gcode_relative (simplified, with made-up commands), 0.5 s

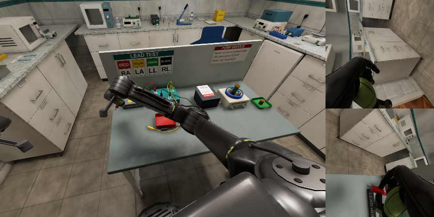R 597 -27 128, 27 -25 -93, 79 60 7, 3, tips 18 33 107, 19 58 108, 7 45 64, -10 43 57, -22 41 52. L 516 375 201, 18 68 -71, -97 25 0, 47, tips 15 -4 123, 15 -89 124, 6 -43 74, -10 -40 66, -22 -39 59. Base. Camera 97 -32 557, 63 -30 -71, -42 -91 0

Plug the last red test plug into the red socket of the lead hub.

T1 G91 G1 X106.4 Y-34.3 Z-1.1 A-19.7 B-13.2 C10.2 S0.5
T1 M100 (thumb) 0.3 4.5 -2.8
T1 M100 (index) 0.2 -2.3 -1.2
T1 M100 (little) 0.7 1.2 -1.4
T2 G91 G1 X0.0 Y0.0 Z0.0 A0.0 B0.0 C0.0 S47.2
